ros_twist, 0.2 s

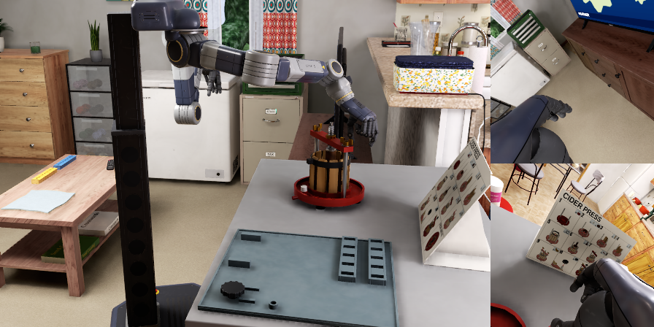R 607 -347 237, 0 1 -100, 77 -64 0, 30, tips 22 14 125, 15 76 125, 6 43 74, -10 41 66, -22 39 60. L 239 450 254, -1 -10 -100, -48 -87 9, 96, tips 15 12 123, 21 -106 124, 4 -106 125, -13 -107 122, -28 -104 102. Base. Camera -36 -1899 715, 16 93 -32, 98 -17 -1

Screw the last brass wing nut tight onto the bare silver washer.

right_twist: {linear: {x: -0.047, y: -0.020, z: 0.033}, angular: {x: 0.00, y: 0.00, z: 0.00}}
right_gripper: {position: 0.024}
right_thumb: {thumb_x: -0.007, thumb_y: 0.013, thumb_z: -0.001}
right_index: {index_x: 0.000, index_y: 0.000, index_z: 0.000}
right_middle: {middle_x: 0.000, middle_y: 0.000, middle_z: 0.000}
right_ring: {ring_x: 0.000, ring_y: 0.000, ring_z: 0.000}
right_little: {little_x: 0.000, little_y: 0.000, little_z: 0.000}
left_twist: {linear: {x: 0.000, y: 0.000, z: 0.000}, angular: {x: 0.00, y: 0.00, z: 0.00}}
left_gripper: {position: 0.096}
left_thumb: {thumb_x: 0.000, thumb_y: 0.000, thumb_z: 0.000}
left_index: {index_x: 0.000, index_y: 0.000, index_z: 0.000}
left_middle: {middle_x: 0.000, middle_y: 0.000, middle_z: 0.000}
left_ring: {ring_x: 0.000, ring_y: 0.000, ring_z: 0.000}
left_little: {little_x: 0.000, little_y: 0.000, little_z: 0.000}
cmd_vel: {linear: {x: 0.000, y: 0.000}, angular: {z: 0.00}}
